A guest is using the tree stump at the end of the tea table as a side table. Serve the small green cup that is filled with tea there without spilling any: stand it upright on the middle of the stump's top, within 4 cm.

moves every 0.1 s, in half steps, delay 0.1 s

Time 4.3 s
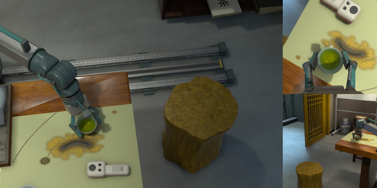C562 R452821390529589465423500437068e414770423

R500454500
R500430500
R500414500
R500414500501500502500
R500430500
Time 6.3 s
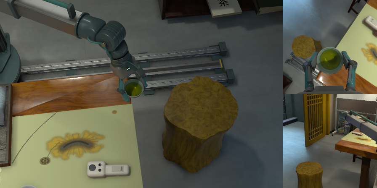C562 R501801423532589469431500427068e465752453

B509566538
B511562536
B511557533
B511549529
B510540524
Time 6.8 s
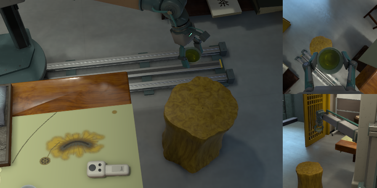C562 R548801457536590473441499419068e507752482

B508530518
B505519511
hold
hold
hold
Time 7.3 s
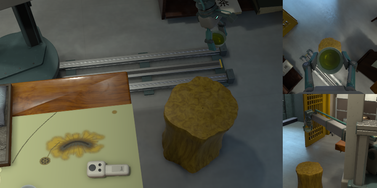C562 R564801470537590475445499416068e518752490

hold
hold
hold
hold
R500508500
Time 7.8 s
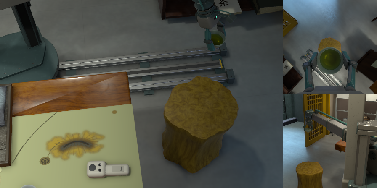C562 R563801470537589475445500416068e518752490

R500520500
R500542500
R500564500
R500590500
R500612500
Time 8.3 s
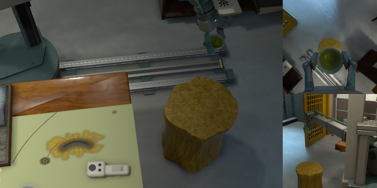C562 R563808470537590475445500416068e518761490

R499628498
R499634498
R499636498
R498638501
R498638501
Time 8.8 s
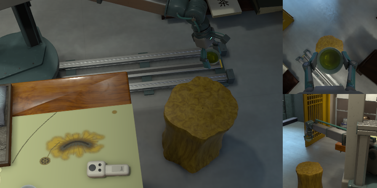C562 R563835470537590475445500416068e518785490

R498638501
R500638500
R500638500
R500636500
R499636498
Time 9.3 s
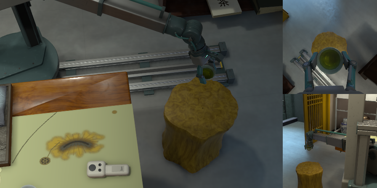C562 R563864470537589475445500416068e518811490

R499636498
R497638500
R498636501
R498630501
R500614500
